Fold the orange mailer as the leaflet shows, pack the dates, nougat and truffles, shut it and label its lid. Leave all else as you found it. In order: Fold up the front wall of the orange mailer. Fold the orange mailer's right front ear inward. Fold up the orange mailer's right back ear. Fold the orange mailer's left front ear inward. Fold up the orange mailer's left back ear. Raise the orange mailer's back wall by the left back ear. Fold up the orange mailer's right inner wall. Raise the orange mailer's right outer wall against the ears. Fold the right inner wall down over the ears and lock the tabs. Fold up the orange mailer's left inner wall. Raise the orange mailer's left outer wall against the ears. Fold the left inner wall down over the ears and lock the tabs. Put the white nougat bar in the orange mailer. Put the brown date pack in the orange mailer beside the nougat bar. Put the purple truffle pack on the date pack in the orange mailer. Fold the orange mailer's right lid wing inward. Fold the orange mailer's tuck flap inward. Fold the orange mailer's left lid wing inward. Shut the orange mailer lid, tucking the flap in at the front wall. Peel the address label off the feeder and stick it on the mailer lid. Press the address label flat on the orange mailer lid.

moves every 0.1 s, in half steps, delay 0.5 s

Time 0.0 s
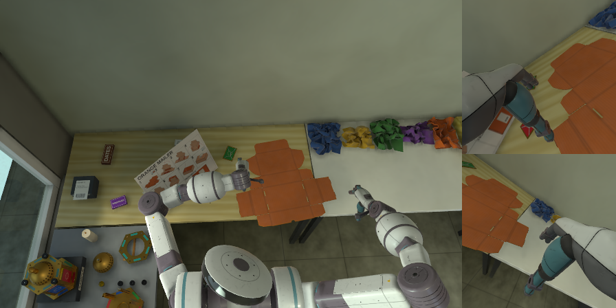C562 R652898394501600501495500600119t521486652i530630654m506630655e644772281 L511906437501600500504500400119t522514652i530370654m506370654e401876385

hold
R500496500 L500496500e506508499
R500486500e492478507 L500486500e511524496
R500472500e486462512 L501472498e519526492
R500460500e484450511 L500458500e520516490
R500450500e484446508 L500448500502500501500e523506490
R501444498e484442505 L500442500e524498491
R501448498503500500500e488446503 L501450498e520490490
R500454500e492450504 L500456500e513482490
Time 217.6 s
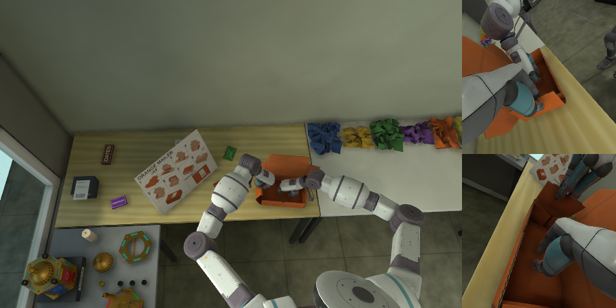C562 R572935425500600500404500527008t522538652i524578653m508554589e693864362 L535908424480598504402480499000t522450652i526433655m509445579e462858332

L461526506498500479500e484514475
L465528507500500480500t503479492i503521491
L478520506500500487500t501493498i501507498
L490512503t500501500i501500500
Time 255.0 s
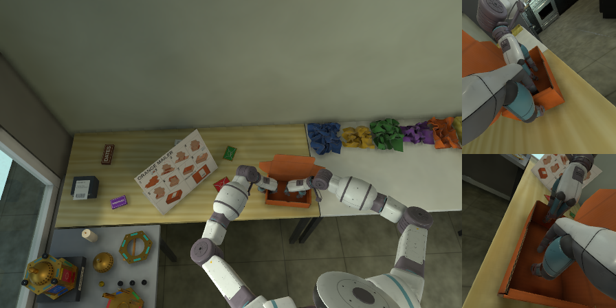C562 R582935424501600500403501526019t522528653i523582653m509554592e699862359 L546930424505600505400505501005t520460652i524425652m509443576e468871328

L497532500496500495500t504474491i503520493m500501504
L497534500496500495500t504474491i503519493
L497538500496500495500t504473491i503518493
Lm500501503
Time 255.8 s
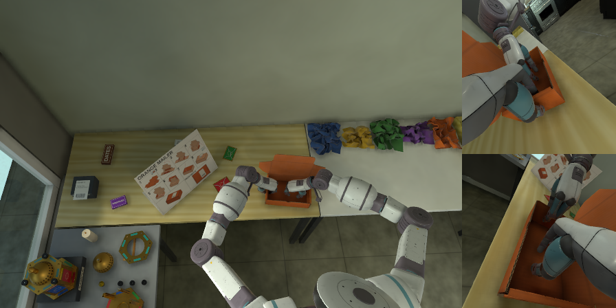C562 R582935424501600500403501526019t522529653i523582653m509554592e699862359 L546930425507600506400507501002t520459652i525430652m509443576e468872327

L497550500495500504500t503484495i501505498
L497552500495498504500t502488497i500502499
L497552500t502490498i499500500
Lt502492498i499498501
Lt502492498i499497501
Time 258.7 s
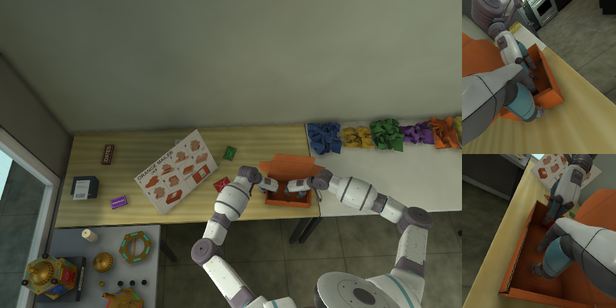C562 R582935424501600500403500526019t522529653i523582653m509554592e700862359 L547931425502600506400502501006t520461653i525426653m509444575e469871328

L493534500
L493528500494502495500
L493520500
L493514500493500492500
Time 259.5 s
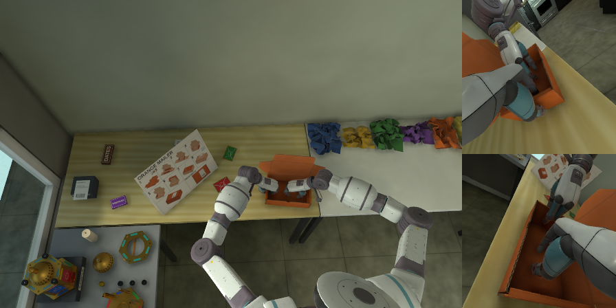C562 R582935424501600500403501526019t522529653i523582653m509554592e700862359 L547931425502600506400502501005t520461653i526427653m509443575e468871328

hold
L496508499496500499500t504474491i501515494
L497502500t504478493i501511496
L497494500496498499500t503481494i500508497
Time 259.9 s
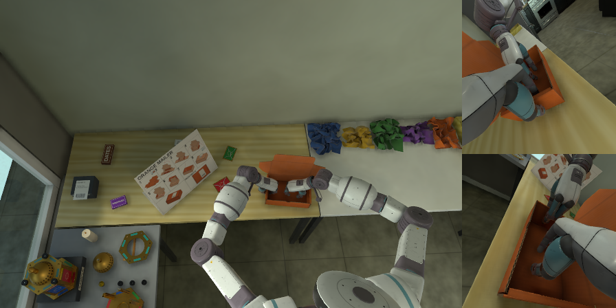C562 R582935424501600500403501526019t522529653i523582653m509554592e700862359 L546931424504600505400504501005t520461653i526428653m509443576e468872328

L499492502t503484495i500504499
L502494501497500500500t503487496i500502500
Lt502490497i500501500
Lt502489497i501503499
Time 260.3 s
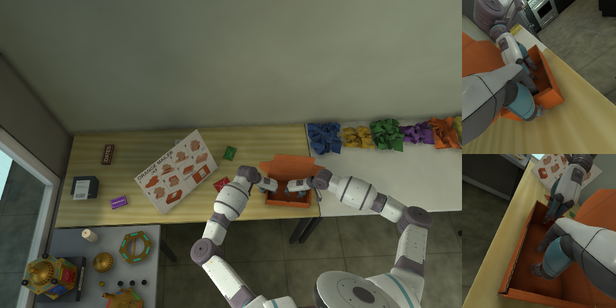C562 R582935424501600500403501526019t522528653i523582653m509554592e700861359 L546930424503600505400503501003t520460653i525430652m509443577e468871328

Lt502490497
Lt502487496i501505498
Lt503477492i502513495m500501501
Lt504472489i503518492
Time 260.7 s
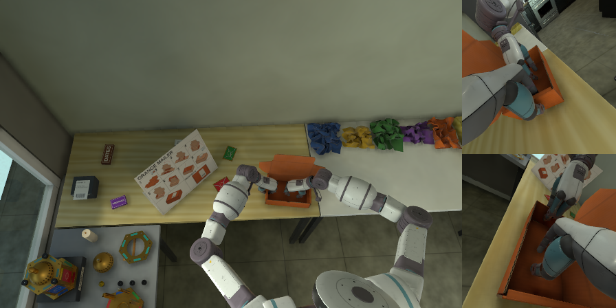C562 R582935424501600500403501526020t522527653i523581653m509554592e699861359 L545929424502600504400502501000t521456652i525430652m509444579e468871328

Lt504472489
Lt504472489i503518493m500499500
Lm500499499
hold
hold
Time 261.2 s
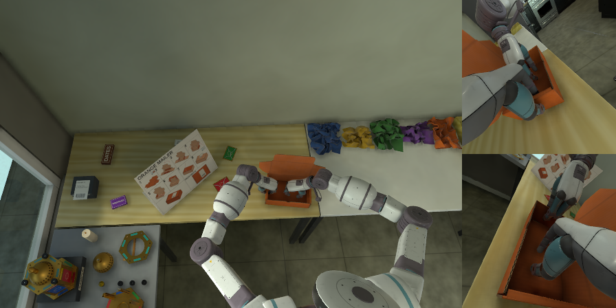C562 R582935424501600500403501526020t522528653i523581653m509554592e699861359 L545929424503600504400503501000t520456652i525432652m509445579e468871328

L503510502500500497500t504474490i502515493
L503518502t503479493i501510496
L503526502500502497500t503482494i501507497
L503532502498502496500t503484495i501505498
L503540502498500496500t503486496i501504499e505512496
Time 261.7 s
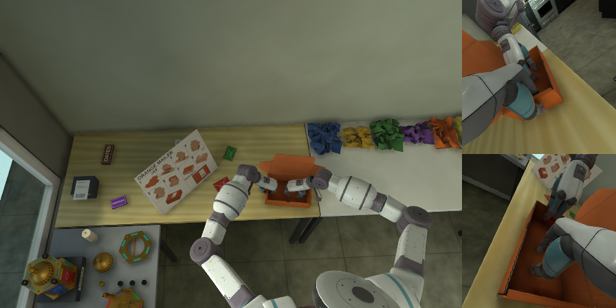C562 R582935424501600500403501526020t522528653i523581653m509554592e699861359 L545929424503600504400503500000t520456653i526433652m509444579e468871328

L503546502498500496500t502487496i500503499e504514495
Lt502487496
R500532500 L502540501t502487497i500501500
Lt502487497
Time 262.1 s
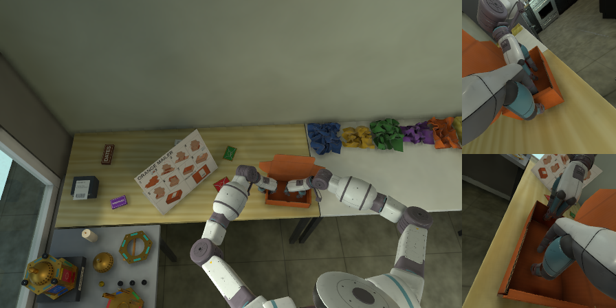C562 R582935424501600500403501526019t522528653i523582653m509554592e699861359 L545929424505600504400505501000t520456652i525432652m509444578e468871328

Li500499500
hold
Lt502487496
L499538502
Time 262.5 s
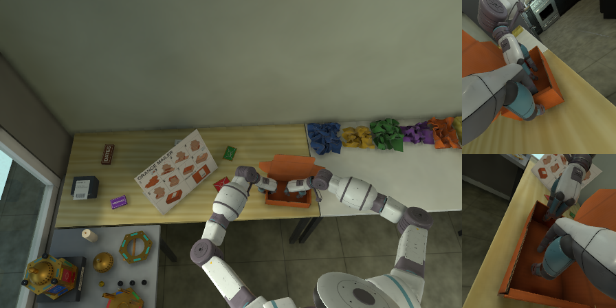C562 R582935424501600500403501526019t522529653i523582653m509554592e699862359 L546930424506600505400506501000t520459653i525433652m509443576e468871328

L499540502t502489497i500499501
Lt502495499i499495502m500501507
L499542502t501500500i498492503m499503516
Lt501501500i498492502
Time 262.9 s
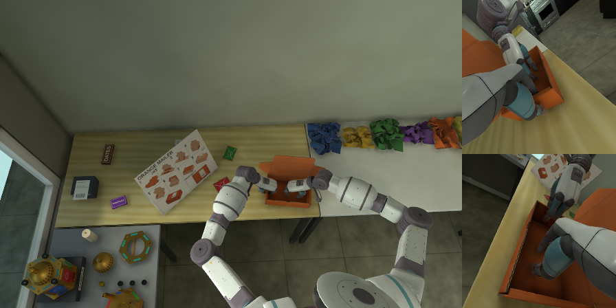C562 R582935424501600500403501526019t522529653i523582653m509554592e699862359 L546930424506600505400506501001t520459653i525432652m509443575e468872328

L497542500i499495501m499501518
L496546502m499499518
Lm500497519
Lm500496520
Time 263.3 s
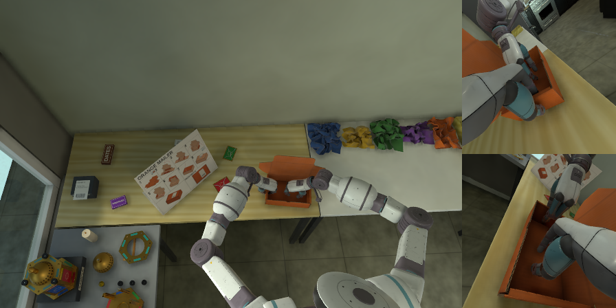C562 R582935424501600500403501526019t522529653i523582653m509554592e700862359 L546931424506600506400506501004t520460653i524428654m509444576e468872327

Lt501499500m499495521
Lm499495520
Lt500501500i500499500m499495520
L498544503m499494521
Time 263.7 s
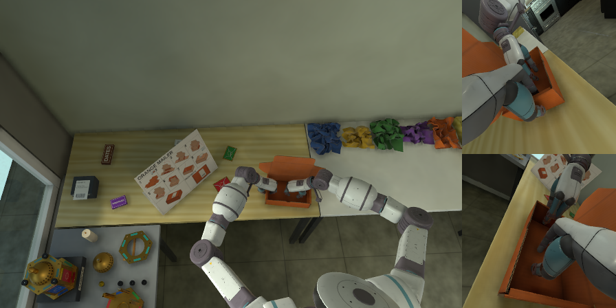C562 R582935424501600500403501526019t522529653i523582653m509554592e699862359 L546930424508599507400508501005t521461653i523423655m509448581e467872327

L498532503492500504500m498494522
L500522503m498492521
L502512504494502505500m499493519
L505496504494502505500t500503500i499497500m500493517
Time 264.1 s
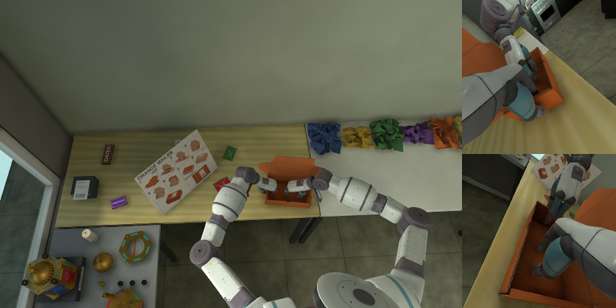C562 R582935423500600500403500526020t521529653i523584654m509554592e700862359 L546929424508599507400508501006t521461653i523423655m509447585e467872327

L505478504m500494513
L502460504m500499501
L498442506i500499500m500504488
L500446503m501505486e488470509
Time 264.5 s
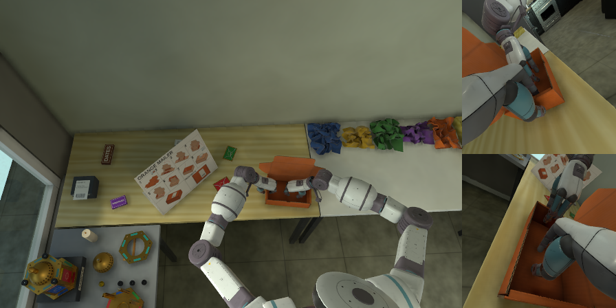C562 R582935424500600500403500526021t521527653i523584654m509554592e700862359 L545927424507600506400507501008t521462653i524422655m508446596e466871327

L500450503
L499466504m500502496
L499490504
hold
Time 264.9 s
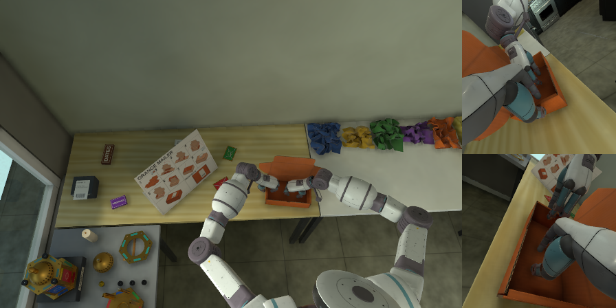C562 R582935424500600500403500526022t522527653i523584654m509554592e700862359 L546919424505600504400505501014t521465653i523419655m508442603e465868328

hold
hold
hold
hold
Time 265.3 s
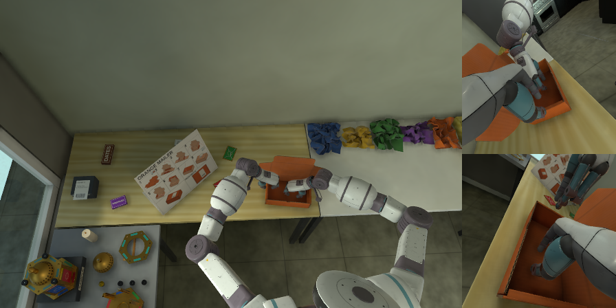C562 R582935424500600500403500526022t522527653i523584654m509554592e700862359 L546910424505600504400505501012t521465653i523419655m508446594e464863330

hold
L498508503
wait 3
R503518500 L483486480500494500500t500502500i499498500
R503504500 L463468455498488499500t500506500i499495500
R501488498 L450454443498486499500t500509500i499492500
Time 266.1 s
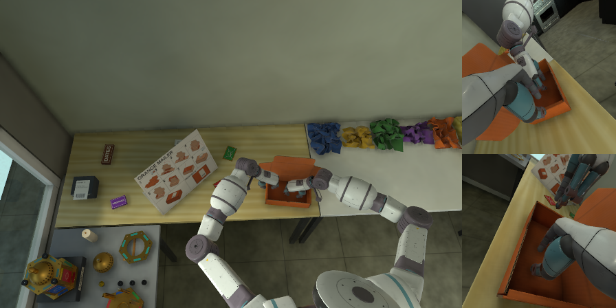C562 R582935424500600500403500526022t522527653i523584654m509554592e700862359 L545911424505600504400505501012t521465653i523419655m508446594e464864330

R498470499 L447454443497486500500t501511500i499489500
R500436497t500499500i500501500m500500501 L442454457497482500500t500511500i499489500
R505412494i500501500e518458506 L434456471496476499500t500508500i499492500
R513400492e528452503 L428458483496474499500
R526406489e534454495 L423458493496472499500
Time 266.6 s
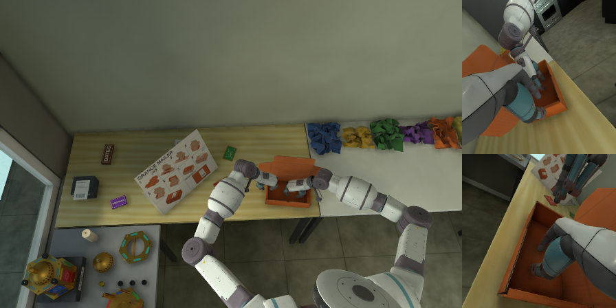C562 R582935424500600499403500526022t522528653i523586654m509554592e700861359 L541906418505600504400505495017t521468653i523416655m508446594e454862322

R556434482497502500500e554462475 L424464498496472499500
R582456477499504502500 L422458504497470500500
R601478471499504502500 L423462503497470500500e463468463
R606486472499504502500 L425460504497470500500e466466462
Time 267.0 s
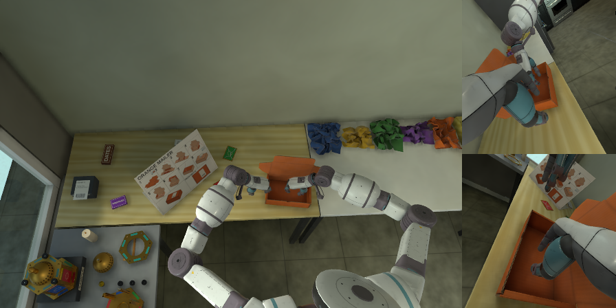C562 R583920423500600500403500526023t522528653i522588654m509554592e704854360 L528895410504600503402505481035t521480653i522404655m508446593e443857311

R607492477499504502500 L422458504497470500500
R606494484499504502500 L421458506497470500500
R608502488499504502500 L420462503496470499500
R608500493499504502500 L422462504497470500500
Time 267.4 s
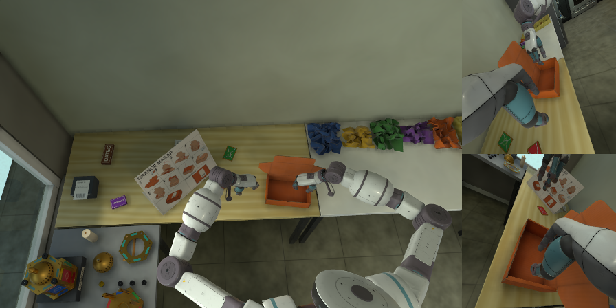C562 R595906419499600501404499528023t522528653i522588654m509554593e718846352 L511886410504600502408504461036t521481653i521403655m508446593e435851302

R608498496499504502500 L424458505497470500500
R608500496499504502500e547456440 L422460504497470500500
R610500497500506503500 L422460504497470500500e480468473
R610498497 L421458506497470500500
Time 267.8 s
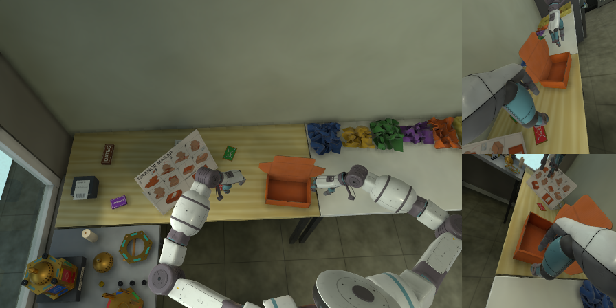C562 R618904415498600501405498530023t522528653i522588654m509554593e733839337 L495877411504600500419504442036t521481653i521403655m508446593e429845295

R608498496500504500500 L422456504497470500500
R608502496500504500500 L422460504497470500500
R608500496499506502500 L422460504499470502500
R608498496499506502500 L428462503497472500500
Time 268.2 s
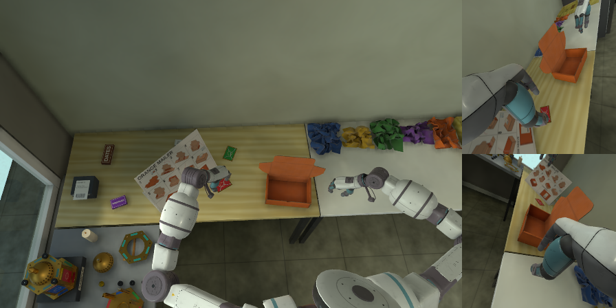C562 R640903414497600502406496533023t522528653i522588654m509554593e743830324 L479868412505600499434502425036t521481653i521403655m508446593e425839289

R606498494499504502500 L453476503497482500500
R608500496502504501500 L482492501499494502500
R610500497502504501500
R610498497499504502500
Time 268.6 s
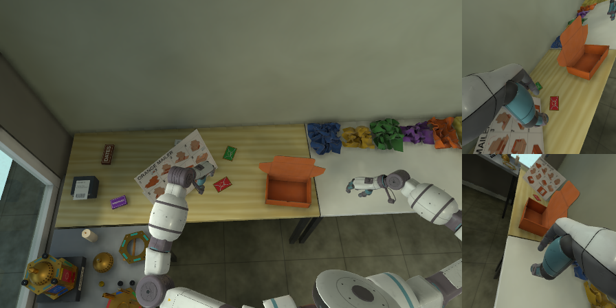C562 R663902413495600502407495536023t522528653i522588654m509554593e750822312 L463859413505600498451501413036t521481653i521403655m508446593e423833285

R610496497499504502500
R608498496500504500500
R609500494502506501500
R601500495
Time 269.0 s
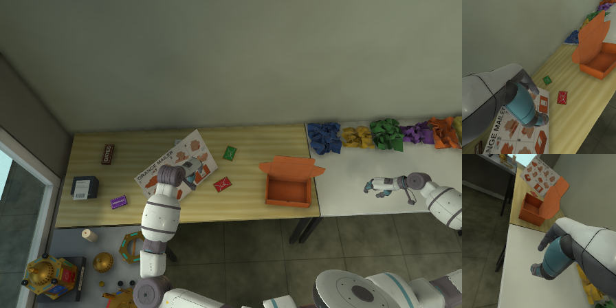C562 R685902411494600503408493539023t522528653i522588654m509554593e753815303 L454855413505600498461500408036t521481653i521403655m508446593e422832285

R565500496
R523500500
R500502500
hold
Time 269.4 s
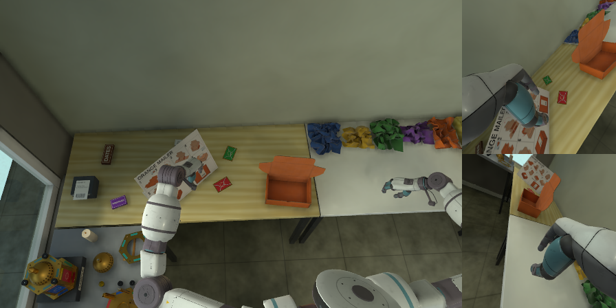C562 R708901411493600503410492542023t522528653i522588654m509554593e754810298 L454855413505600498461500408036t521481653i521403655m508446593e422832285

hold
R500500500500502500500
L503498500
L502494497
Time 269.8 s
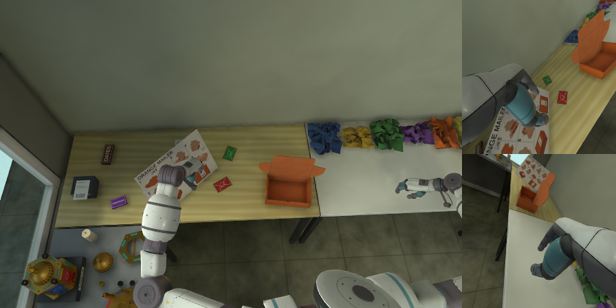C562 R720901410492600504410491543023t522528653i522588654m509554593e755809297 L455855413505600498461500408036t521481653i521403655m508446593e422832285

hold
hold
L500500500
hold
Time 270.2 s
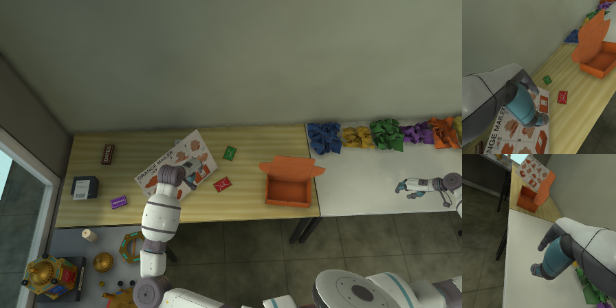C562 R719901410492600504411492544023t522528653i522588654m509554593e755809297 L454855413505600498461500408036t521481653i521403655m508446593e422832285

hold
Lt500501500i500498500
Lt500507501i501491501m500500508
Lt500518501i501480501m498485538
Lt500527499i507473499m498459555
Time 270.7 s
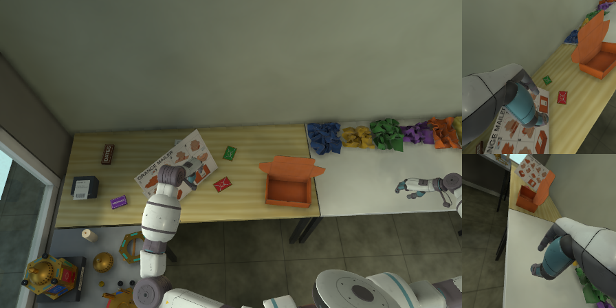C562 R719901410492600504411492544023t522528653i522588654m509554593e755809297 L455854413505600498461500408036t521481653i521403655m508446593e422832285

Lt501522498i507481498m498435547
Lt500516497i506487497m499444523
Lm500467506
Lt500504499i501497499m500483500
Lm500491500
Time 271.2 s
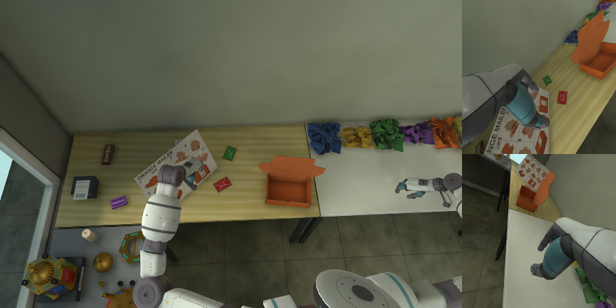C562 R719901410492600504411492544023t522528653i522588654m509554593e755809297 L455854413505600498461500408070t521498654i523383656m506433631e422832285

hold
L502500487t500492502i500507502m500504500
L514500448t500488502i500510502m500508500
L520500423t500486501i500512501m500511500e476482425
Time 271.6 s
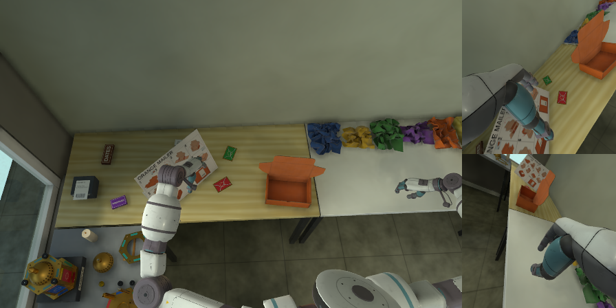C562 R719901410492600504411492544023t522528653i522588654m509554593e755809297 L455854413505600498461500408119t521513652i529370653m506375655e422832285

L516498442t500488500i500511500m500511500
Lt500490500i500509500m500511500
Lt500490500i500509500m500511500
Lt500489500i500510500m500511500
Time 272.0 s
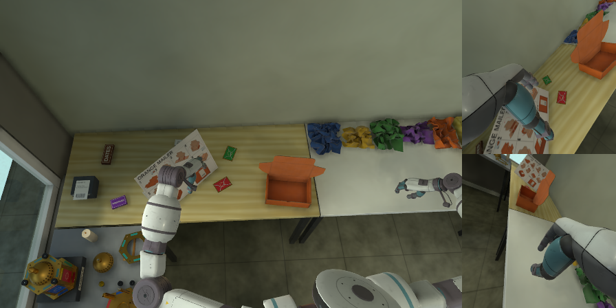C562 R719901410492600504411492544023t522528653i522588654m509554593e755809297 L456854409505600497461499408111t521507653i529377655m506375655e421831281

Lt500489500i500510500m500511500
Lt500501500i500499500m500501500
R500498497 L498498496t500492500i500504500m500503500
L497498498t500501500i500502500m500502500
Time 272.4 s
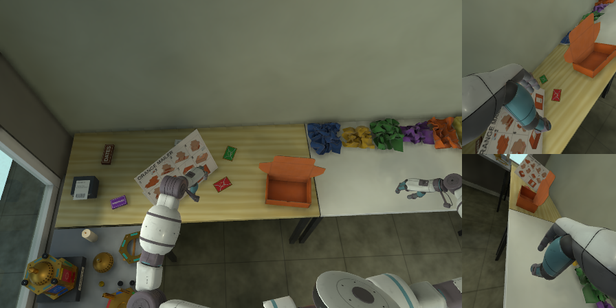C562 R719900410492600504411491544023t522528653i522588654m509554593e755809297 L458854401505600498461500408083t522493653i529390655m506389655e418829274

Lt500497500m500505500
Lm500501500
Lt501487499i500507499m500504499
Lt500499500i501502500m500502500
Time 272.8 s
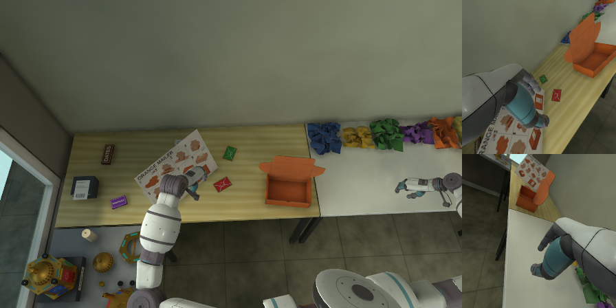C562 R719901410492600504411492544023t522528653i522588654m509554593e755809297 L458854401505600498461500408070t521486653i529396655m506396655e419829274

Lm500501500e498488496
Li500499500e495476494
Le494468491
Le494468491
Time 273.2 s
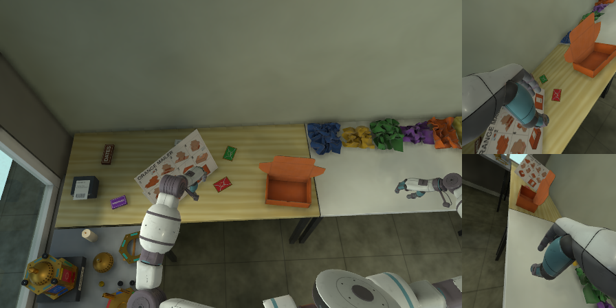C562 R719901410492600504411492544023t522528653i522588654m509554593e755809297 L457854402505600498461500408060t522481653i529401655m506400655e418829274

Le494466491
Le496472492
Lm500501500e496472492
Le496468492
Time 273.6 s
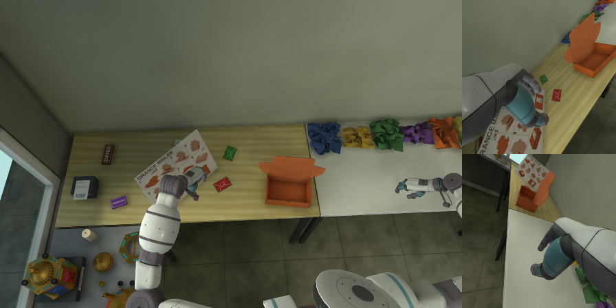C562 R719901410492600504411492544023t522528653i522588654m509554593e755809297 L458854401505600497461499408060t521482653i530402655m506401654e418825273

Le498472496
Le498472493
Le499472494
Le499476494
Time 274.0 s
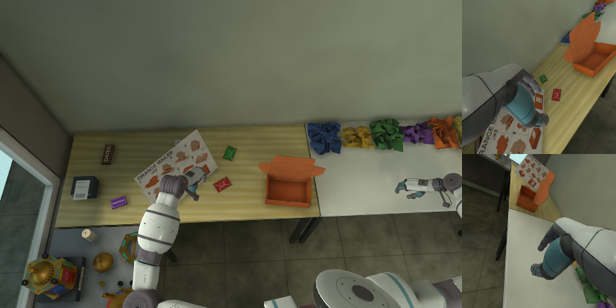C562 R719900410492600504411491544023t522528653i522588654m509554593e755809297 L458853402505600498460500408060t521482653i530402655m506401654e417818272

L500496500e499472494
Le500474497
Le500474497
Le499474494
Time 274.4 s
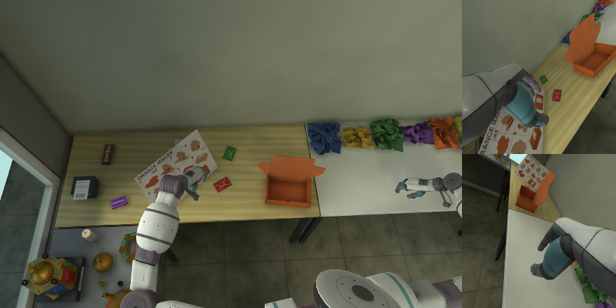C562 R719901410492600503411492544023t522528653i522588654m509554593e755809297 L458854401505600497460499408060t521482653i530402655m506402654e417813271

Le501472496
Le501474498
L499494502e502468497
Le501478498
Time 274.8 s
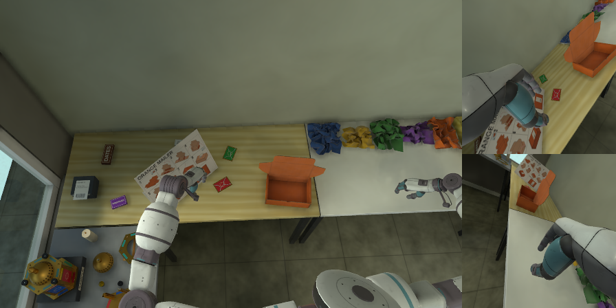C562 R719901410492600504411491544023t522528653i522588654m509554593e755809297 L458854402505600498460500408060t521482653i530402655m506402654e416807270

Le502470497
Le503472500
Le502472497
Le503474500
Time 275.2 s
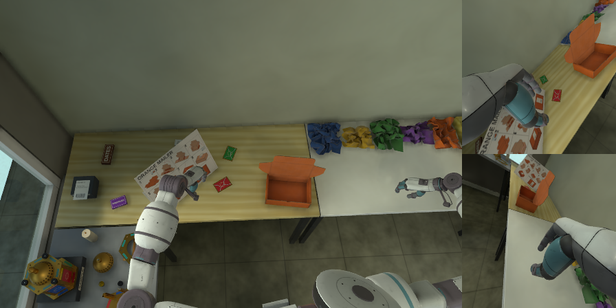C562 R719901410492600503411492544023t522528653i522588654m509554593e755809297 L458854401505600497460499408060t521482653i530402655m506402654e417801270

Le503478500
hold
hold
hold
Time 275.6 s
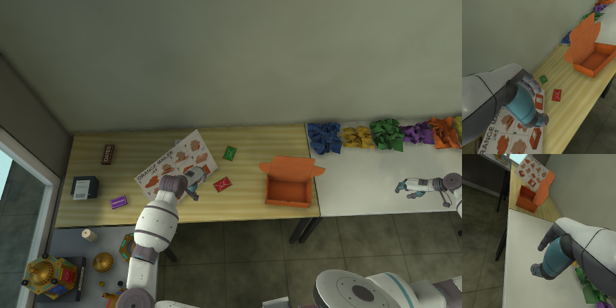C562 R719901410492600504411492544023t522528653i522588654m509554593e755809297 L458854402505600497460500408060t521482653i530402655m506402654e417795270

hold
hold
B501501500
B502503499
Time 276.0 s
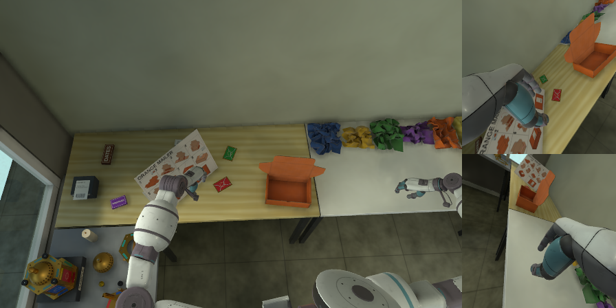C562 R719901410492600504411492544023t522528653i522588654m509554593e755809297 L458854401505600497460500408060t521482653i530402655m506402654e418793270

B503506497
B505510495
B508513494
B510516493
B511519491
B513522489
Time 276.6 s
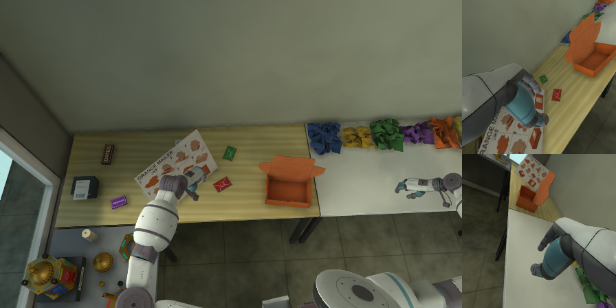C562 R719901410492600504411491544023t522528653i522588654m509554593e754809297 L457853402505600498460500408060t521482653i530402655m506402654e417793271

B514524488
B516527488
B517529487
B519532485
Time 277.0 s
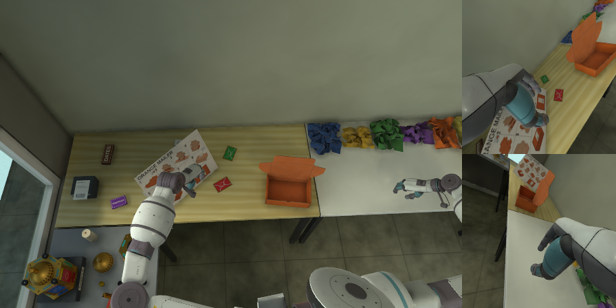C562 R716901410492600504412491546023t522528653i522588654m509554593e748809296 L454853406505600497459500409060t521482653i530402655m506402654e410793277

B520533484
B521535483
B522537483
L500500500 B523538482
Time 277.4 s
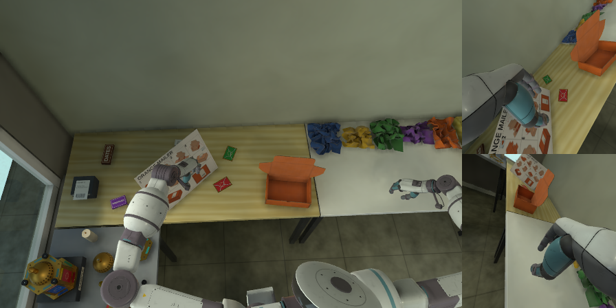C562 R710901409492600504413491549023t522528653i522588654m509554593e737809294 L448853415504600497455500410060t521482653i530402655m506402654e399793287

B523539481
B524540481
B524541481
B525541481
